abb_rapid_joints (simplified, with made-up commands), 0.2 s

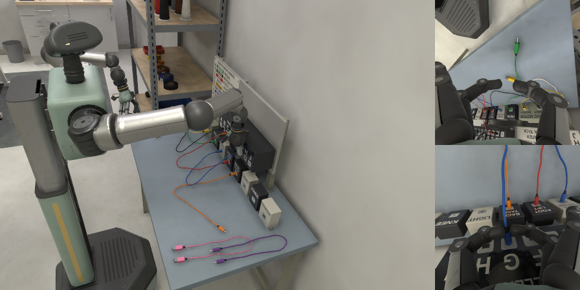R joints 106 21 -115 72 -69 19 54, 657 -147 179, 8 9 -99, 3 100 9, 8, tips 0 -13 127, 23 96 134, 0 12 129, -23 96 134. L joints 90 117 -100 132 -65 7 -25, 294 433 121, 23 -30 -93, 65 75 -9, 16, tips 0 18 129, 23 -101 131, 0 -16 130, -23 -103 129. Torso joints 740. Base. Camera 99 -1102 1020, 36 73 -59, 92 -39 8
T_ROB_R: MoveAbsJ [105.9,21.4,-114.7,72.1,-69.2,19.4,54.4], v10, fine, tool0;
T_ROB_R: g_MoveTo 7.8;
T_ROB_R: Set_thumb [0.0,-13.4,127.4];
T_ROB_R: Set_index [23.0,96.0,134.4];
T_ROB_R: Set_middle [0.0,12.2,129.4];
T_ROB_R: Set_ring [-23.0,96.1,134.4];
T_ROB_L: MoveAbsJ [89.9,116.5,-99.7,131.7,-65.1,7.4,-25.0], v10, fine, tool0;
T_ROB_L: g_MoveTo 15.9;
T_ROB_L: Set_thumb [0.0,17.6,128.8];
T_ROB_L: Set_index [23.0,-100.9,130.7];
T_ROB_L: Set_middle [0.0,-16.0,130.4];
T_ROB_L: Set_ring [-23.0,-102.7,128.9];
Set_torso [740.4];
Set_base [0.0,0.0,0.0];

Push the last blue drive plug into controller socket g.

T_ROB_R: MoveAbsJ [106.2,21.4,-114.7,71.9,-69.3,19.5,54.3], v30, fine, tool0;
T_ROB_R: g_MoveTo 19.8;
T_ROB_R: Set_thumb [0.0,-19.6,129.5];
T_ROB_R: Set_index [23.0,103.0,129.4];
T_ROB_R: Set_middle [0.0,17.9,131.2];
T_ROB_R: Set_ring [-23.0,102.7,128.7];
T_ROB_L: MoveAbsJ [88.3,113.5,-98.6,129.2,-66.5,9.9,-33.0], v60, fine, tool0;
T_ROB_L: g_MoveTo 15.7;
T_ROB_L: Set_thumb [0.0,17.5,128.9];
T_ROB_L: Set_index [23.0,-103.2,128.5];
T_ROB_L: Set_middle [0.0,-16.8,130.1];
T_ROB_L: Set_ring [-23.0,-103.5,128.8];
Set_base [0.2,0.0,0.0];
